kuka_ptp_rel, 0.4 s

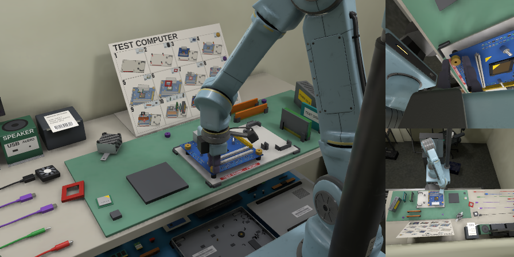R joints 10 16 31 136 -25 36 -50, 374 98 55, 0 0 -100, 97 -25 0, 22. Torso joints 464. Base. Camera -257 564 625, 73 -46 -50, -55 -84 -2

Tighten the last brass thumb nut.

PTP_REL {A1 10.48, A2 1.98, A3 10.89, A4 0.09, A5 -7.46, A6 1.71, A7 -42.45}
